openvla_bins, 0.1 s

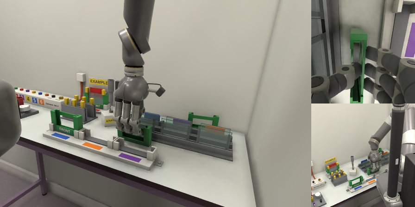R -78 80 614, -6 95 31, -38 27 -89, 0, tips 0 -13 175, 30 9 178, 0 9 177, -30 9 178. Camera 328, 7 -95 -30

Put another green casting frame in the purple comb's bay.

128 125 127 128 128 128 0 128 128 128 128 128 128 128 128 128 128 128 128
